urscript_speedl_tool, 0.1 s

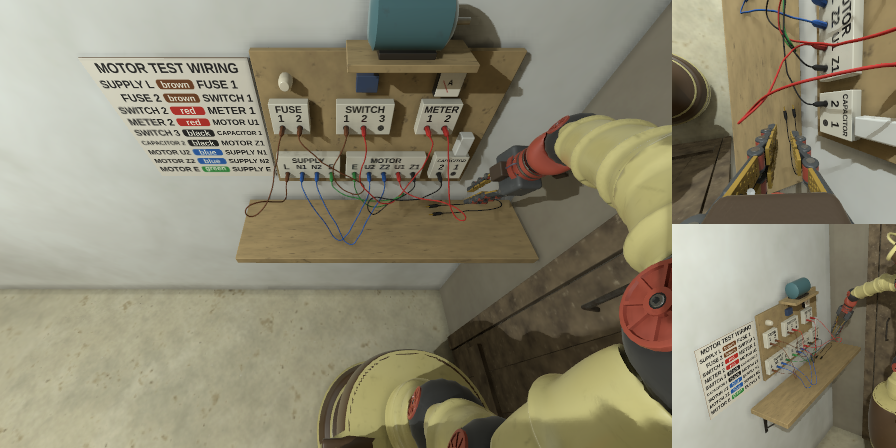R 365 519 476, -9 91 41, 0 -42 91, 21. Base. Camera 743, 0 81 59, 100 0 0

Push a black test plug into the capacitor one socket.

speedl(in_tool([-0.064, 0.036, 0.224, 0.02, -0.02, -0.25]), a=5)
rq_move(215)
set_base([0.000, 0.000, 0.00])
